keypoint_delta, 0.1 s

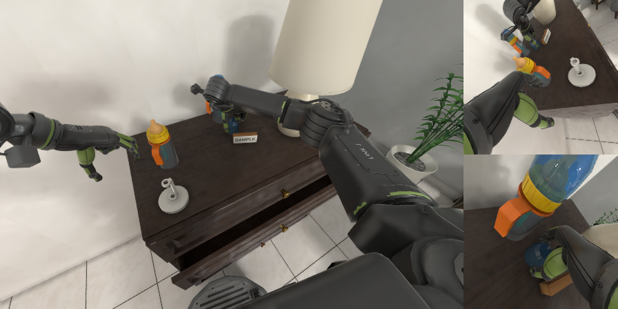R 1 434 562, 0 100 0, 52 0 85, 51, tips 15 14 124, 24 80 125, 6 80 125, -10 40 62, -21 39 56. L -291 342 279, 0 100 1, -66 0 -75, 80, tips 15 1 124, 24 -94 126, 7 -94 125, -10 -40 66, -22 -39 60. Base. Camera 457, 0 73 68, 100 0 0

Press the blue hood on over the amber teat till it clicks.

R500499500508500513492500487t500508499i499494500m500495499r500500497l500501498 L500500500497500497503500503t500500500i500500500m500500500r500500500l500500500 B500500500
